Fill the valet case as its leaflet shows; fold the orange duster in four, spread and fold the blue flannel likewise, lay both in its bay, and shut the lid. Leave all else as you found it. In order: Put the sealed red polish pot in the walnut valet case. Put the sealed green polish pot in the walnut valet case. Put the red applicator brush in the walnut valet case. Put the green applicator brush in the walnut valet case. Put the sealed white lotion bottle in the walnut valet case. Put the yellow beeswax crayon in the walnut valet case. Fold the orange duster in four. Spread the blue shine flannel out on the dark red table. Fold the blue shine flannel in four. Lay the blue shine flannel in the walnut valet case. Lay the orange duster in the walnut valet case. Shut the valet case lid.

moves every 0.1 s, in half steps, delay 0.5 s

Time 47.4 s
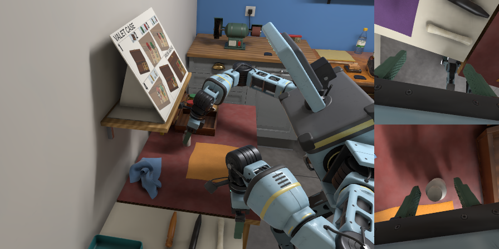C531 R503694545466594506517500599065e570636602 L540673408500600500506500600110e585634348

R500500500500500500460
R500500500500500500490
R500500500500500500490
R502498500500500500490
R516488497
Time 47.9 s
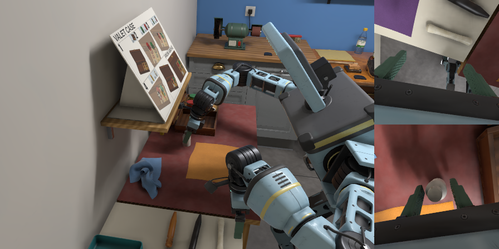C531 R503694545466594506517500599036e570636602 L540673408500600500506500600110e585634348

R534474498
R545456509
R548442525
R541440550e551474541
R532448570500502500500e559480545
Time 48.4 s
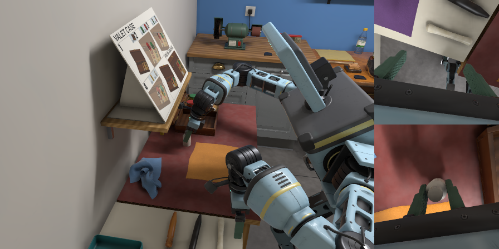C531 R503694545466594506517500599034e570636602 L540673408500600500506500600110e585634348

R529466586500506500500e565494546
R530484594500508498500e571506548
R530494596500506498500
R530498596502506500500
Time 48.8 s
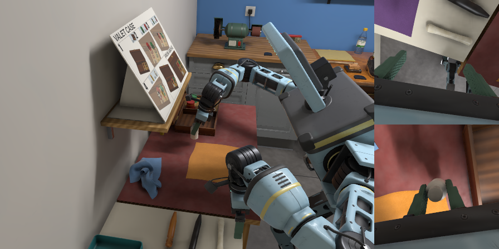C531 R513682550466594506516500599034e578631610 L540673408500600500506500600110e585634348

R530500596502508500500
R532500596500508500500
R532500594500508500500
R532500596500508500500
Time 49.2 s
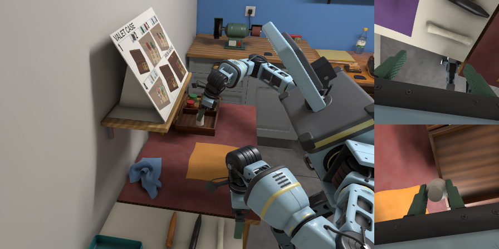C531 R519677567466594507520500598034e589631618 L540673408500600500506500600110e585634348

R530500596502508500500
R530502594502508500500
R527508589500506500500
R525516579500504500500
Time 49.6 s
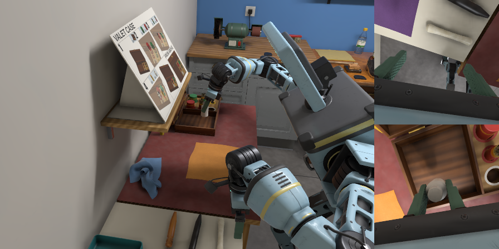C531 R525677588467594508525500597034e606635626 L540673408500600500506500600110e586634348

R520526559500504500500
R512530537
R507520518
R502508506
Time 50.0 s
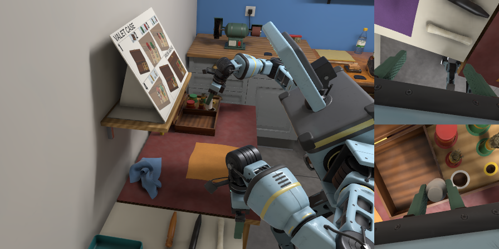C531 R532678611467594511531500595034e623640630 L540673408500600500506500600110e586634348

hold
hold
R500506498
R500514496
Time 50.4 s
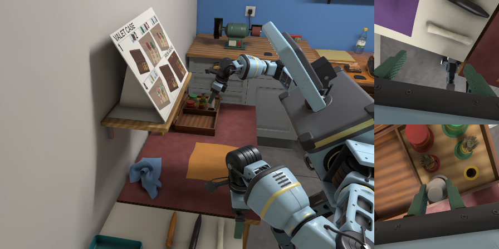C531 R535683621467594511533500594034e629641630 L540673408500600500506500600110e586634348

R500516498
R500512500
R500510500
R500512500
R500516500
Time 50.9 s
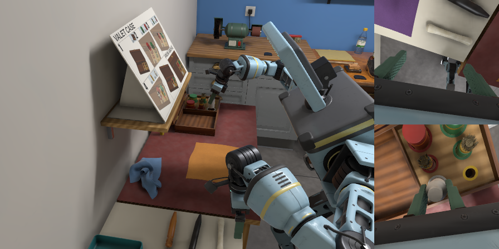C531 R535685621467594511533500594034e629641630 L540673408500600500506500600110e585634348

R500518500
R500518500
R500516500
R500510500
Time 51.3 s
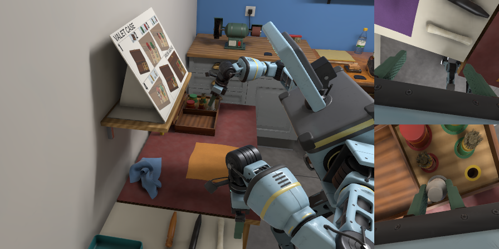C531 R535687620467594511533500594034e629642630 L540673408500600500506500600110e585634348

hold
hold
R500500500500500500524
hold
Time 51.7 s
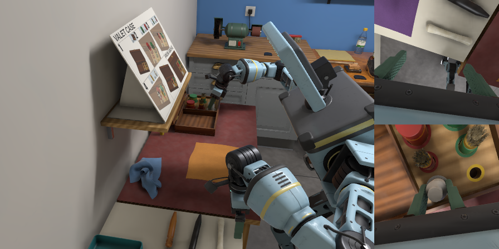C531 R535691620467594511533500594034e629642630 L540673408500600500506500600110e585634348

hold
hold
hold
hold
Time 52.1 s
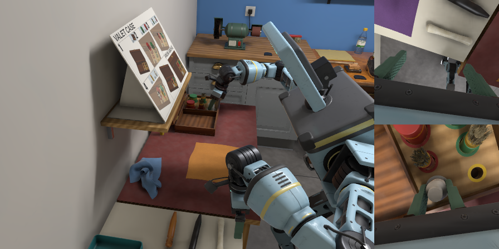C531 R535692620467594511533500594035e629642630 L540673408500600500506500600110e585634348

R508492496500502500500
R522476493502504500500
R537462478502512502500
R550460459504522504500
R530472440506528506500
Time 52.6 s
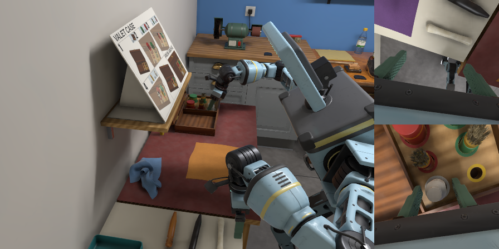C531 R535692621467594511533500594058e629642630 L540673408500600500506500600110e585634348

R489490424508530506500
R457502414506528506500
R447506413506528506500
R445504415506528506500
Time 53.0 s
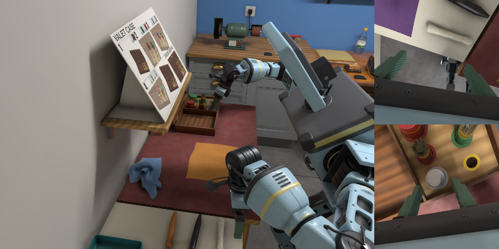C531 R543686616467593517542498591058e634642630 L540673408500600500506500600110e586634348

R445504415506526504500
R445506415506526504500
R445506417506526506500e382456443
R445506417506526506500e388452429
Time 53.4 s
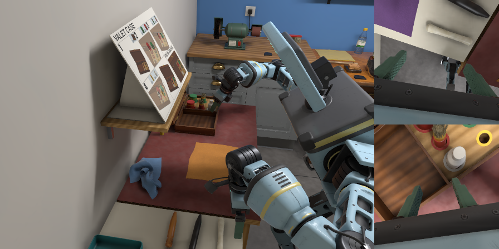C531 R538685601468591527558496581058e623641630 L540673408500600500506500600110e586634348

R445500417506526508500e395476420
R445508417506526506500
R439508421506526506500
R432512434506528506500e422488402 Le502500500
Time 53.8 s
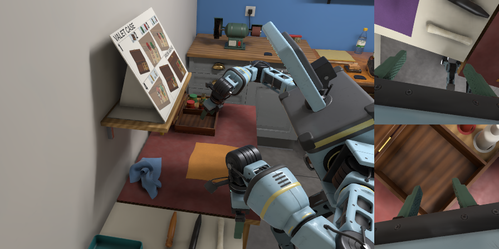C531 R525686580472588539575495566058e589637618 L540673409500600500506500600110e585634348

R419518453506528506500e432488400
R410516473506528508500
R407516490506526508500
R412512499504522506500
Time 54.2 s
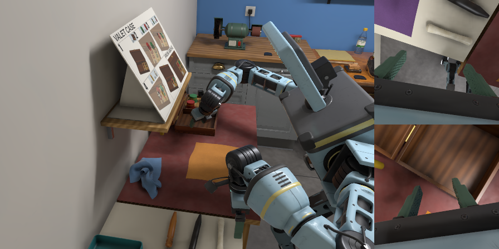C531 R512687562477584549587495549058e568634600 L540673408500600500506500600110e585634348

R420506505504518504500
R426502504504514504500
R434500506504512504500
R448500505504510504500
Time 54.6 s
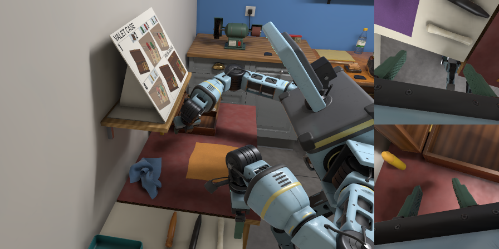C531 R494691555485581557596497529058e555634578 L540673408500600500506500600110e586634348

R472500504
R490500503500500502500
R498500504
hold
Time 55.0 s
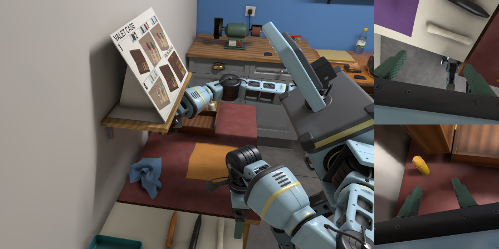C531 R478691555491579561599499516058e550639560 L540673408500600500506500600110e586634348

R498500506500500500482
R497504518
R498508532
R497508542500498500500
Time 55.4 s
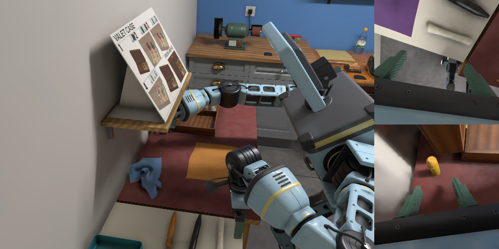C531 R475691555492579561599500513058e549640554 L540673408500600500506500600110e586634348

R495508546
R497508542
R498506532
R497504518
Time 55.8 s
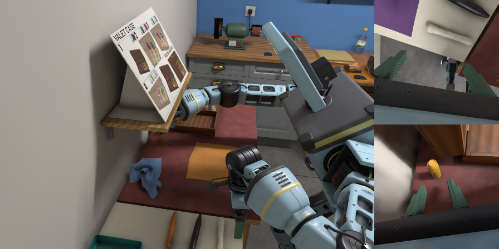C531 R474692559492579561599500513040e549641556 L540673408500600500506500600110e586634348

hold
R500500500
hold
R500498500498500500460
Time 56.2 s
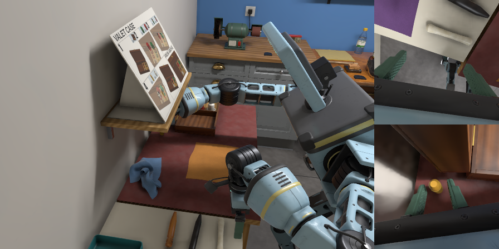C531 R473694567491579561599500514040e550641561 L540673408500600500506500600110e586634348

hold
R500500500500500500500
hold
R504498496
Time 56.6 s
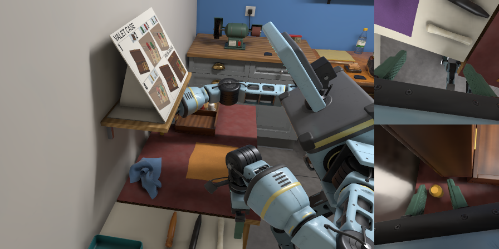C531 R473694568491579561599500514040e550641561 L540673408500600500506500600110e586634348

R515488489500496500500
R531480480500490500500
R550484471500484500500
R562492460498480498500
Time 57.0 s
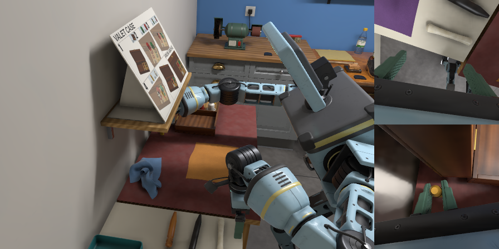C531 R473694568491579561599500514019e550641562 L540673408500600500506500600110e586634348

R569492456498476498500
R579484455500470498500
R584472467500466498500
R579458489498464498500
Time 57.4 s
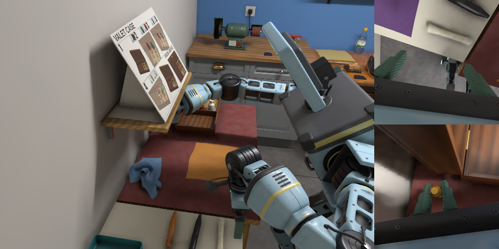C531 R479691564486578560598501522019e552637571 L540673408500600500506500600110e586634348

R567450520498466498500
R555448553500470498500
R545450575500472500500
R539450584500474500500
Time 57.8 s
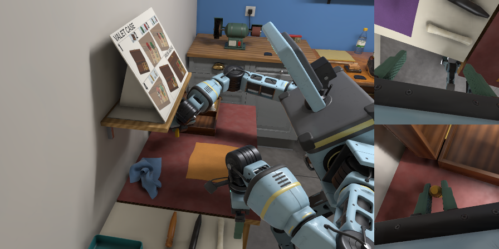C531 R496687555473579556590500543019e558632584 L540673408500600500506500600110e586634348

R539450586500474498500
R537450586500474498500
R537456586500476500500e606504564
R537466590500478500500
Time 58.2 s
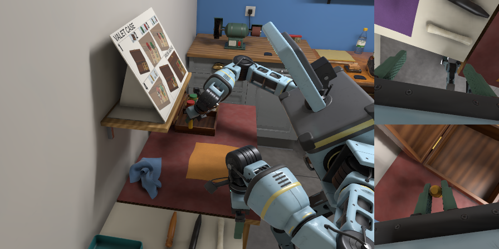C531 R507677563462579549579500561019e568627598 L540673408500600500506500600110e586634348

R538478594500480500500
R536494598500484500500
R534508598500488500500
R532516598500490500500
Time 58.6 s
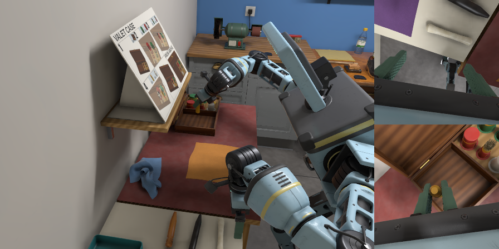C531 R516666584453579539564500577019e595626619 L540673408500600500506500600110e586634348

R532520600500490500500
R534522598502490500500
R534524598502490500500
R532526596500490500500
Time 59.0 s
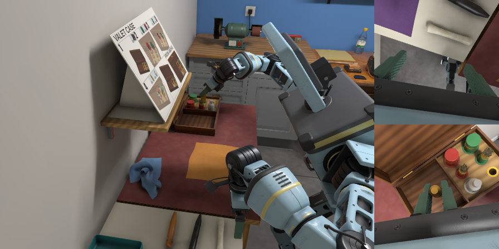C531 R524664605448579532554501584019e617635628 L540673408500600500506500600110e586634348

R531534584500490500500
R528548564500492500500
R520558539500492500500
R513556513
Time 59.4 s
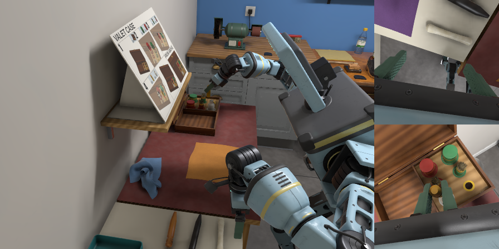C531 R530668624446579529548500588019e630641630 L540673408500600500506500600110e586634348

R508542500500498500500
R504520498500498500500
hold
hold
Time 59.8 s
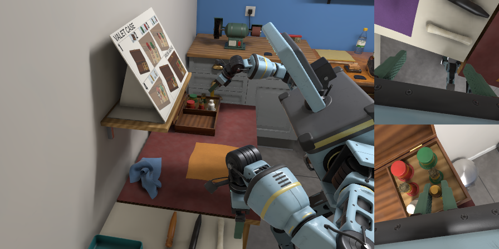C531 R537678641444579525541501591019e644647629 L540673408500600500506500600110e586634348

hold
R496500500
R492502502
R494506502
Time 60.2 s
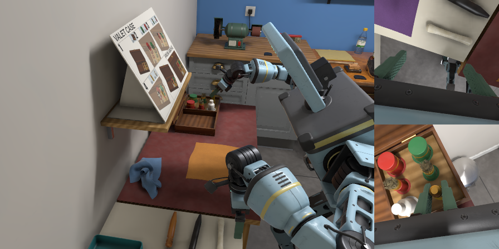C531 R538684641443579524539500592019e646648629 L540673408500600500506500600110e586634348

R498510500
R500512500
R500512500
R500510500
R500510500
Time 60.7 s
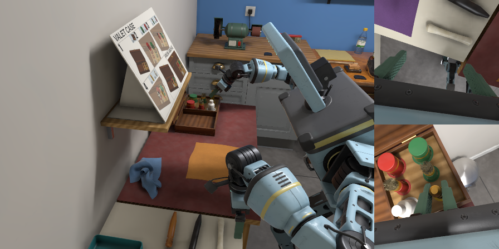C531 R537684641444579524539500592019e645647629 L540673408500600500506500600110e586634348

R500518500
R500528500
R500536500
R500542502
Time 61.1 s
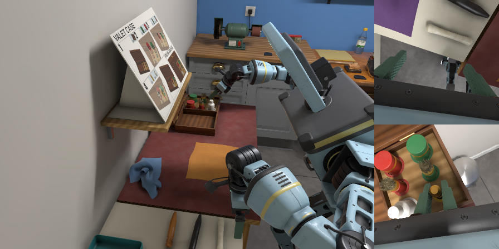C531 R537686641443579524539500592019e645647629 L540673408500600500506500600110e586634348

R500544502
hold
hold
hold
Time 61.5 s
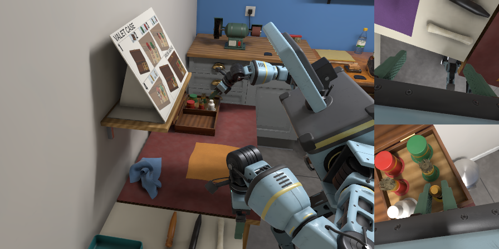C531 R537686641442577525539500592019e646647629 L541673408500600500506500600110e586634348

R498530502
R498518500e494504500
R498506500e490508501
R500496500e492504500
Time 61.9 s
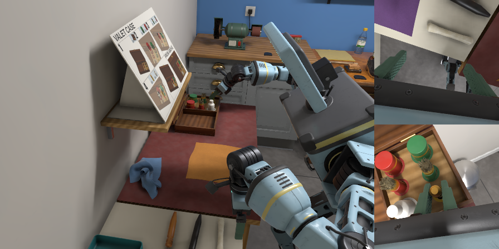C531 R537687641441577525539500592019e647647629 L541673408500600500506500600110e586634348

R500494500e496500500
Re500494502
hold
hold
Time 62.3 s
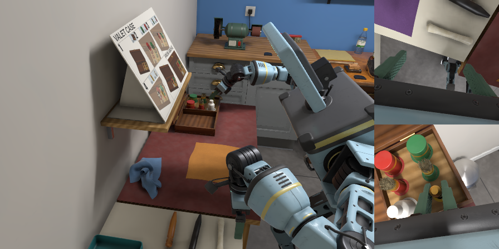C531 R537687641443578524539500592019e646648629 L540673408500600500506500600110e586634348

R500496500
hold
hold
hold
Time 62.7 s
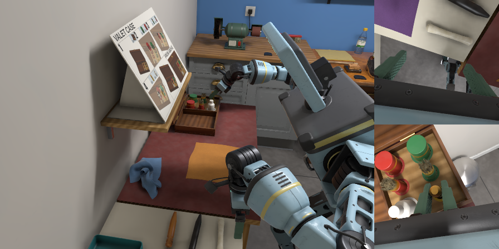C531 R537686641444579524539500592019e645648629 L540673408500600500506500600110e586634348

R502504500
R502508500
R502512500
R500514500
R500518500
R500520500
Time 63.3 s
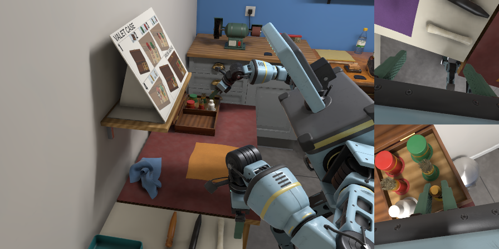C531 R537686641443579524539500592019e646648629 L540673408500600500506500600110e586634348

R500518500
R500510500
hold
hold
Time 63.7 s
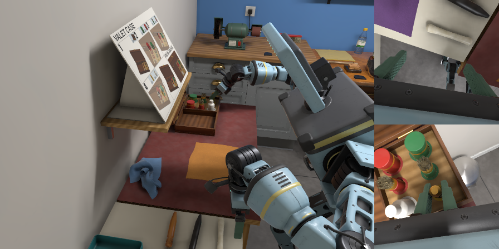C531 R537688641443579524539500592019e646648629 L540673408500600500506500600110e585634348

R500500500500500500523
hold
hold
hold
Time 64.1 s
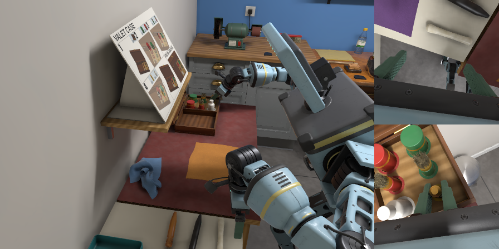C531 R537692641444579524539500592019e646648629 L540673408500600500506500600110e585634348

R500498500
R500480500
R500456500
R500432498
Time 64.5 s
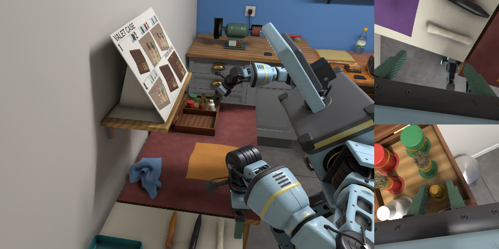C531 R537692641444579524539500592042e646648629 L540673408500600500506500600110e585634348

R498420500e490500501
R498428500e486504501
R500448500e488496503
R500474500e494496500
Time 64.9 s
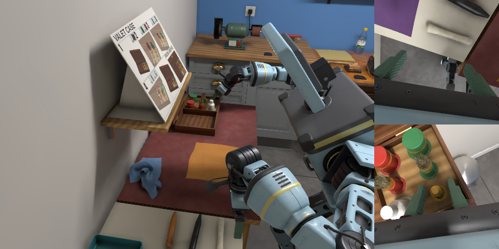C531 R537687641444579524539500592042e646647629 L540673408500600500506500600110e585634348

R500494500
hold
R500500500
B499500499
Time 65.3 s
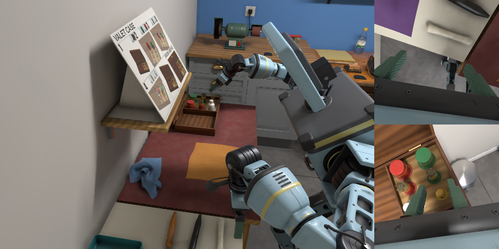C531 R537672641443579524539501592042e644647629 L540673408500600500506500600110e586634348

B491503491
B478509476
B464516461
B455520451
B453521449
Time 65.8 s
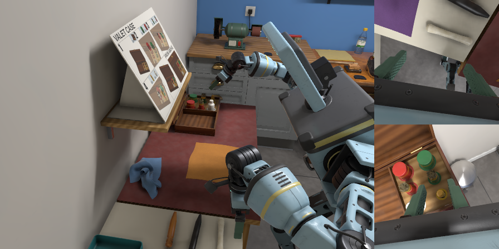C531 R537671641444579524539500592042e644647629 L540673408500600500506500600110e586634348

B457519454
B468514466
B484508482
hold
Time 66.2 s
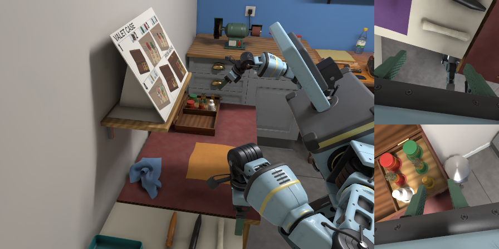C531 R561671645446579528547500588042e672647622 L545673413500600500514500599110e585634348

hold
hold
hold
hold
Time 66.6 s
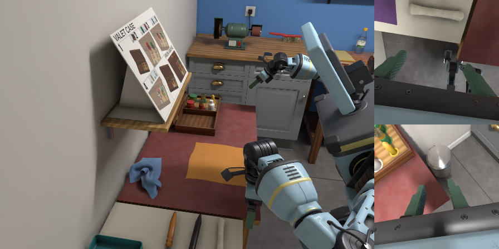C531 R597670645449579535557501582042e698647613 L554672417500600500525500597110e585634348

hold
hold
hold
hold
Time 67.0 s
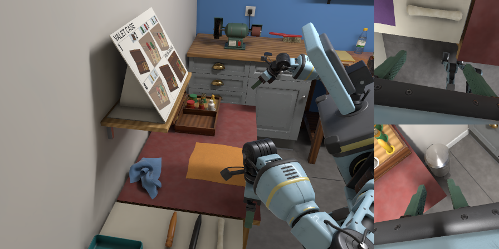C531 R598671645450579535557500582042e699647612 L553673417500600500526500597110e585634348

E498508
E493526
E489542
E488542
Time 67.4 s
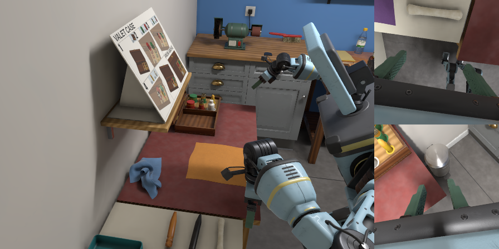C531 R598671645450579535557500582042e700647612 L553673417500600500526500597110e585634348

hold
hold
hold
hold
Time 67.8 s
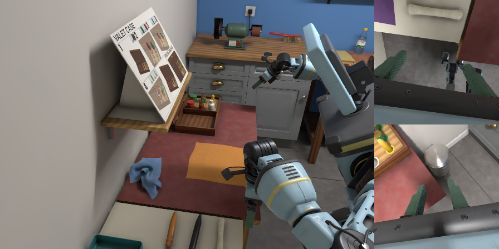C531 R598671645450579535557500582042e700647612 L553673417500600500526500597110e585634348

hold
hold
hold
R485500480496508499492 L490500520500514500460
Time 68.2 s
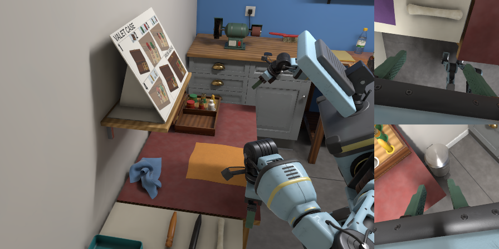C531 R598671645450579535557500582042e700647612 L553673417500600500526500597110e585634348

R469502458492514496500 L478500543500530500460
R453502440487522494500 L466502562500542500460
R442502426485528492500 L459502575501550497460
R437504418485528492500 L457500581501556497460
R436504416483530493500 L456500584502558499468
R439502417482530491500 L455500582500558500500e454492578
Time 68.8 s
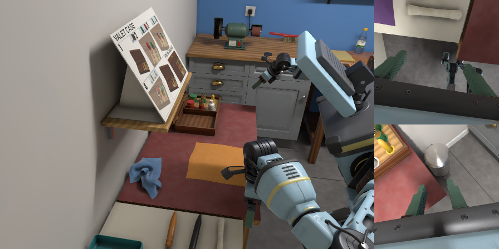C531 R597671644450580535559502581034e698646612 L552672419500600500530500595109e583633350

R439500417483530493500e398458496 L457500581500556500500e459490581
R438502415483530493500 L457500581502556499500e464494581
R438500415483530493500 L457502581502558499500
R438502413483530493500 L455502582503558501500
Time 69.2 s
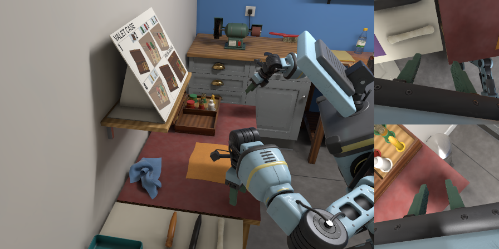C531 R585671628461585535573506568034e683640616 L544673434501600500562499578051e571632363

R436502414483530493500 L455502582503556501500
R436502416483528493500 L455504582500556500500
R436502414483528493500e407480453 L456512584500554500500
R438502413483530493500 L459538579502542499500
